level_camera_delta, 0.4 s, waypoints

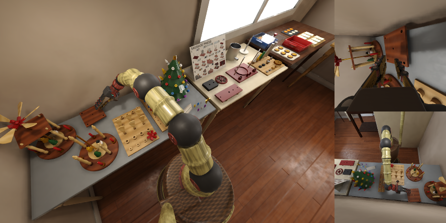R -496 742 521, -71 59 -39, 50 81 32, 27. Base. Camera 1589, 0 84 54, 100 -1 0

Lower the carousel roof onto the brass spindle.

R494546530491498509500 B500500500
